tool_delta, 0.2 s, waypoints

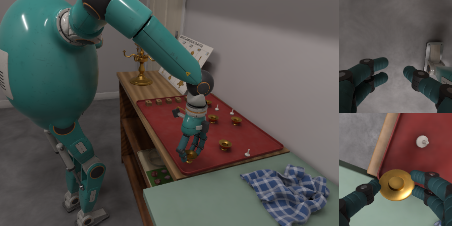R 99 429 535, 1 100 0, 66 -1 75, 38, tips 0 -27 146, 12 27 147, -12 28 146. L -602 887 1285, 1 100 1, 70 0 -71, 20, tips 0 19 146, 12 -18 147, -12 -18 147. Base. Camera 1314, 4 48 88, 100 -8 0

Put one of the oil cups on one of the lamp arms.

R501502500500500499486t500507498i500495499m500495499 L499500500500499500501t500500500i500500500m500500500 B500500500
